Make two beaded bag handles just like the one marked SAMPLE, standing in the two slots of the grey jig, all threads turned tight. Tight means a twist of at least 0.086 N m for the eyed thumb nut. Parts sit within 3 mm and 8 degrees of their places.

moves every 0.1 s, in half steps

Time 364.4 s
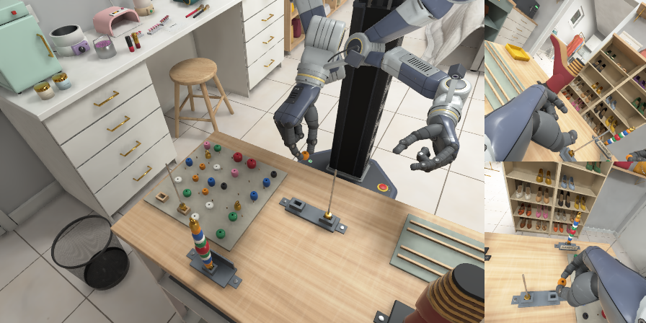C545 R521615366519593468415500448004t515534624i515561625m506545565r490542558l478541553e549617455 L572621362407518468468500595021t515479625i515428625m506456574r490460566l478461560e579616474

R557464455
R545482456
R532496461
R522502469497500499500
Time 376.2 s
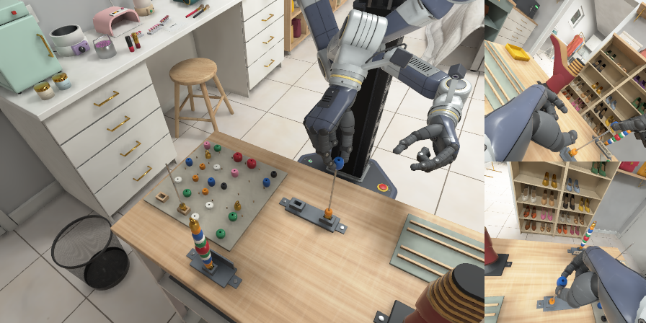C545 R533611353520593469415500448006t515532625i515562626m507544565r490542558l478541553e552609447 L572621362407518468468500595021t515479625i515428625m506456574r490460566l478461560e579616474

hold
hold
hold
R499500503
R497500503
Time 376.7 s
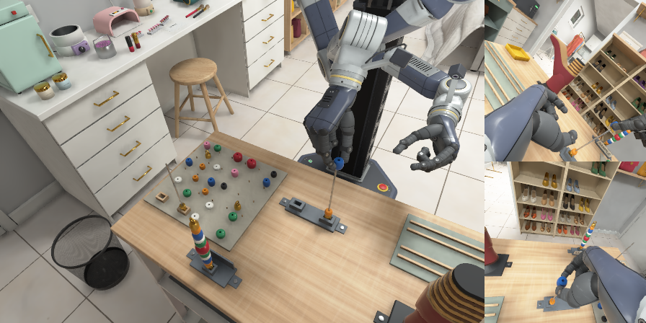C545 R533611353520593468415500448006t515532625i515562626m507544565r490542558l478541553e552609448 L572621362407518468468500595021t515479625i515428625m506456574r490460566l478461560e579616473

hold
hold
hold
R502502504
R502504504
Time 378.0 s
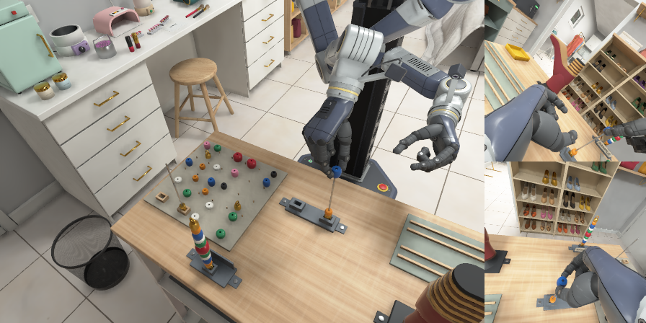C545 R533618354520593468415500448006t515532625i515562626m507544565r490542558l478541553e551613450 L572621362407518468468500595021t515479625i515428625m506456574r490460566l478461560e579616473

R501510502
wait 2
R499498503
R499500503
R499512503
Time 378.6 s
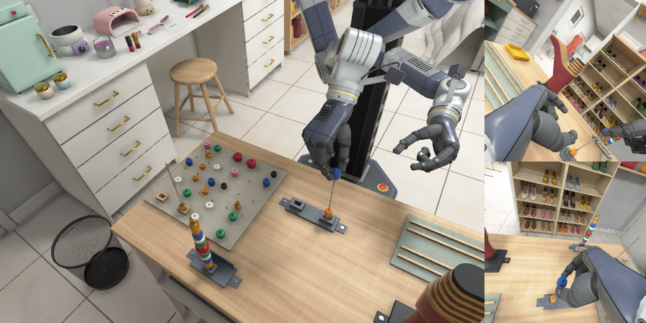C545 R533619354520593468415500448006t515532625i515562626m507544565r490542558l478541553e551613451 L572621362407518468468500595021t515479625i515428625m506456574r490460566l478461560e579616473

R501528502
R501544502e501516519
R501558502e501518523
R501566502
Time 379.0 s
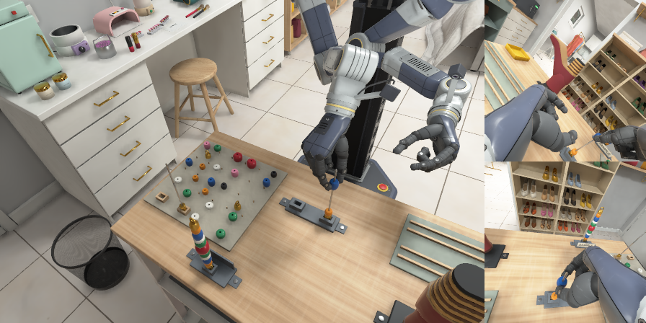C545 R533628354520593468415500448006t515532625i515562626m507544565r490542558l478541553e551616455 L572621362407518468468500595021t515479625i515428625m506456574r490460566l478461560e579616473

R501568502
R499564503
R499558503
R500544504
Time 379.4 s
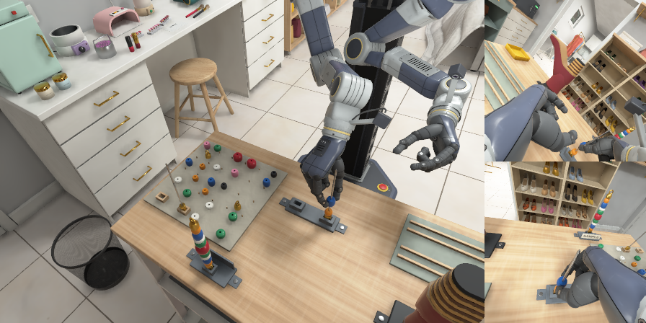C545 R533643354520593468415500448006t515532625i515562626m507544565r490542558l478541553e549620459 L572621362407518468468500595021t515479625i515428625m506456574r490460566l478461560e579616473

R502528504t500506498i501494498
R501512502t500502500i500498500
Rt500499500i500501500
Rt500498500i500502500
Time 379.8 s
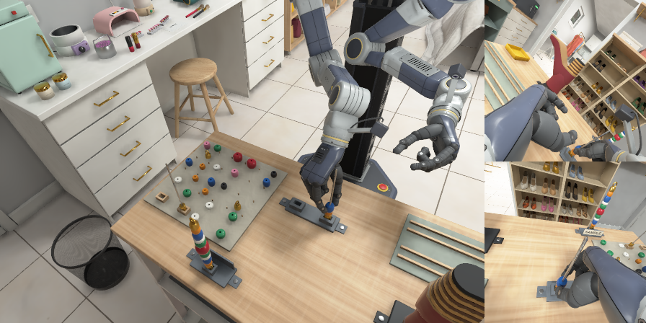C545 R533647354520593468415500448008t515531625i515563626m507544565r490542558l478541553e548621460 L572621362407518468468500595021t515479625i515428625m506456574r490460566l478461560e579616473

Rt500497500i500503500
Rt501496500i500504500
Rt500493500i499506500m500499503r500500502l500498502
Ri500504500m500498504l500499504
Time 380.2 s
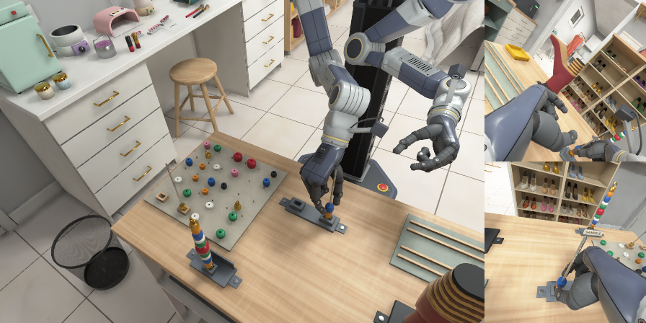C545 R533647354520593468415500448015t515526625i515568626m507544565r490542558l478541553e548621460 L572621362407518468468500595021t515479625i515428625m506456574r490460566l478461560e579616473

Rt500497500m500497505r500499506
Rm499500506l500500503
Rm499501505r500499504
Rm500500502r500500502l501500502
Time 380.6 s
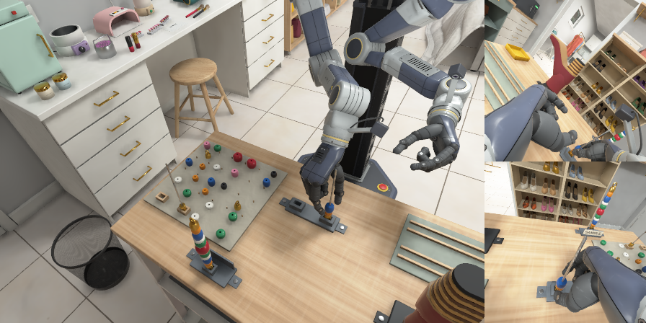C545 R533647354520593468415500448018t515523625i515570626m506543572r490541564l478540557e548621460 L572621362407518468468500595021t515479625i515428625m506456574r490460566l478461560e579616473

Rm500501502r500500502
hold
Rl500499501
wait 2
Rt500499500i500502500
Rt500492501i499510501l501500500
Rt499479501i499520501
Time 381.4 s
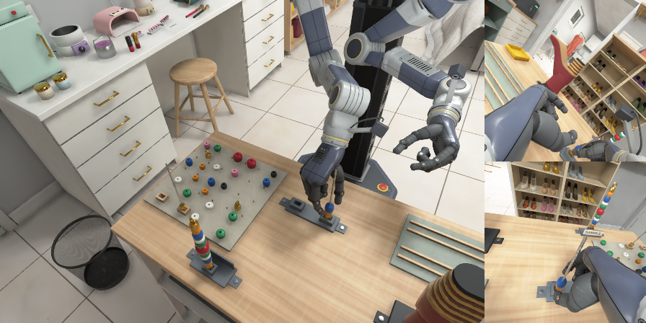C545 R533647354520593468415500448022t515521625i515574626m506544574r490541566l478539559e548621460 L572621362407518468468500595021t515479625i515428625m506456574r490460566l478461560e579616473

Rt500473500i500529498
Rt500473497
Ri501514497
hold
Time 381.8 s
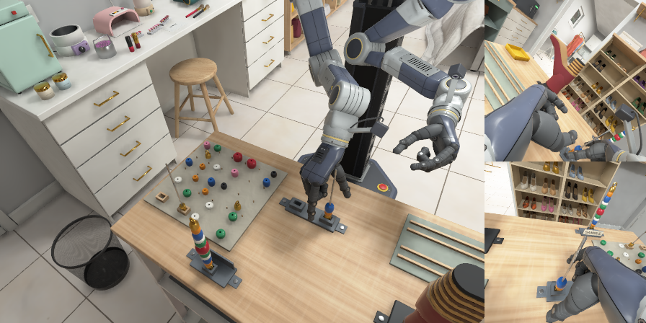C545 R533647354520593468415500448068t515490624i515603624m506544574r490541566l479539559e548621460 L572621362407518468468500595021t515479625i515428625m506456574r490460566l478461560e579616473

hold
hold
hold
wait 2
R492492518t500512502i499488502
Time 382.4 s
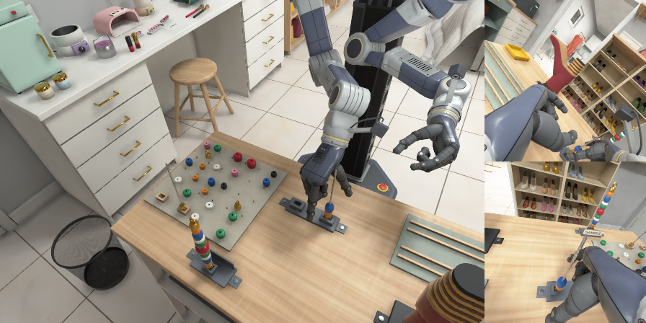C545 R533647354520593468415500448071t515488623i515605624m506544574r490541566l479539559e548621460 L572621362407518468468500595021t515479625i515428625m506456574r490460566l478461560e579616473

R479486534t500516500i499483498
R462484546t500515498i500485496
R447484550t500510492i500488487
R430490546503500501500t501511486i502488485
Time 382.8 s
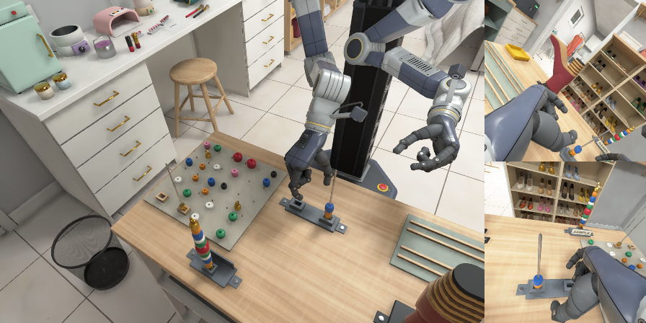C545 R523643364520593468415500448040t515508619i515582616m506544574r490541566l479539559e546625466 L572621362407518468468500595021t515479625i515428625m506456574r490460566l478461560e579616473

R418498538t501510486i502489489
R412502534503500501500t501512490i501491495
R411502532t499502498i499501500
R414502533503500503500t500505498i500498499m500500497r500500497l500500498
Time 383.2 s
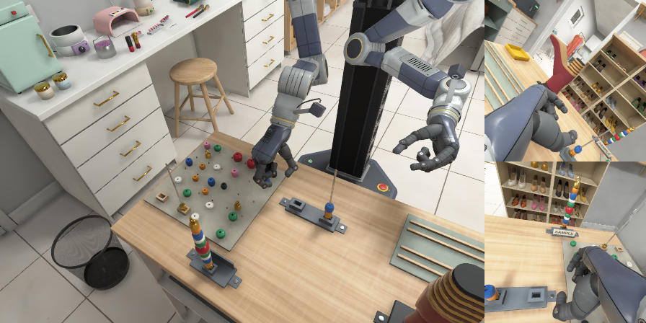C545 R503644371519594470415500448026t516518608i516574608m506544574r490541566l479539559e540628468 L572621362407518468468500595021t515479625i515428625m506456574r490460566l478461560e579616473

R414502533t500502499m500500499r500499500l500500501
R414502533t501503498i501495498r500500499l501500500
R412500534501500502500t501502499i501495499m500500497r500501497l500501498e483498490
R412500534503500503500t500502499r500500497l501500497
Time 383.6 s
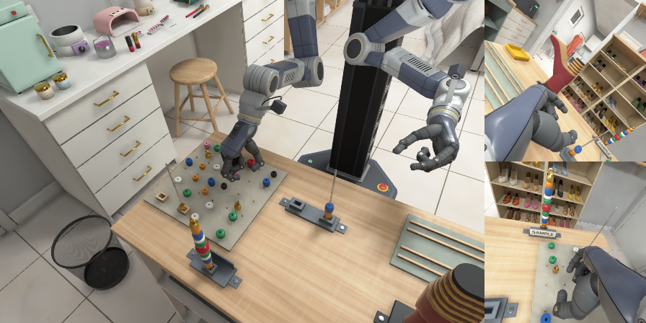C545 R483645378518594472415500448019t517522606i517569607m506544571r490541563l479540557e536628468 L572621362407518468468500595021t515479625i515428625m506456574r490460566l478461560e579616473

R416500532t500498500i500501501m500500502r500500502l500500501
R414502533503500501500t500501500r500500502l500500502
R414502533r500500502l500500502
R414502533502500504500r500500501l500500501
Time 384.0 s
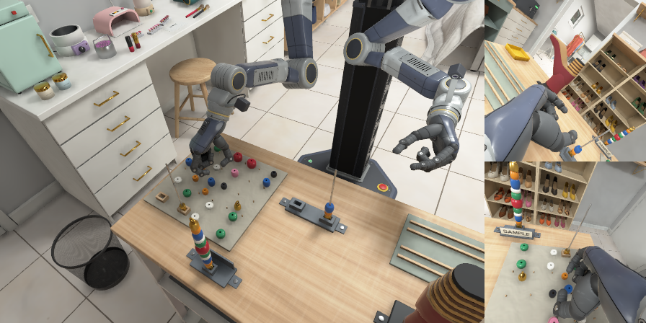C545 R463645384517595474415501447019t517523606i517571607m506544574r490540565l479539559e529626464 L572621362407518468468500595021t515479625i515428625m506456574r490460566l478461560e579616473

R414502533502500504500
R414500533503500501500
R416502532503502501500
R420510531502502504500
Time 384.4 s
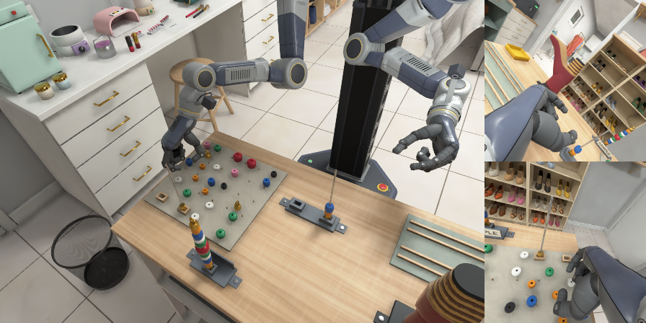C545 R444646391516596476415501448019t517523606i517571607m506544574r490540566l478539559e520623459 L572621362407518468468500595021t515479625i515428625m506456574r490460566l478461560e579616473

R430516529502500504500
R458524519
R488530507
R503520501
